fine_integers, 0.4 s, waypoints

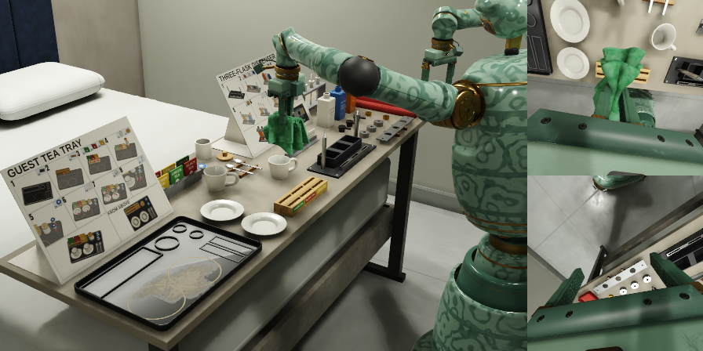R 452 -135 240, 0 0 -100, 0 100 0, 110. L 435 510 263, 1 1 -100, 28 -96 0, 15. Base. Camera -894 1538 903, 73 -52 -44, -58 -81 0
45193,-13544,24038,14,31381,9,11000,43514,51017,26299,-31049,-4451,-190,1461,0,0,0

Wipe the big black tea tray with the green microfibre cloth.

45188,-13453,24075,13,31380,-17,11000,43515,51095,26284,-31065,-4494,-189,718,1368,9572,-8
